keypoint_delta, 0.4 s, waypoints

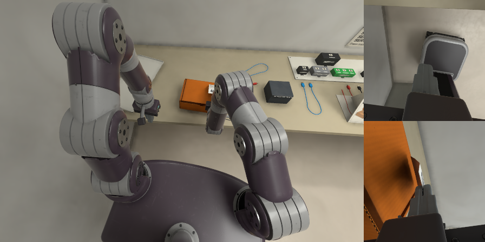R 175 696 538, 16 23 96, 5 -97 23, 0. L -137 649 368, 0 100 -1, 98 0 -22, 0. Base. Camera 830, 0 88 48, 100 0 0

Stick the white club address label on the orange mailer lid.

R454499503501500500501509498 L499500500
